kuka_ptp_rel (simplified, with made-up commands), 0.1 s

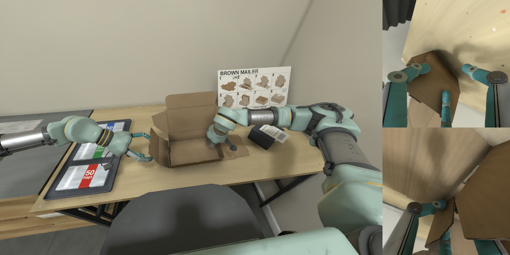R joints 81 43 -95 119 -148 95 140, 492 -175 14, 32 2 -95, -4 100 0, 2, tips 0 -9 143, 0 4 143, -13 3 146. L joints 91 58 -106 118 -80 46 116, 428 133 75, 4 -69 -72, 11 72 -68, 71, tips 0 44 146, 38 -22 146, -37 -22 146. Torso joints 296. Base. Camera 103 -10 533, 69 -9 -72, -13 -99 0

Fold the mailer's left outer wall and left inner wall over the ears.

R: GRIP(0.0)
L: PTP_REL {A1 0.50, A2 -0.71, A3 -1.23, A4 3.38, A5 -9.00, A6 -2.71, A7 8.12}
L: GRIP(71.7)
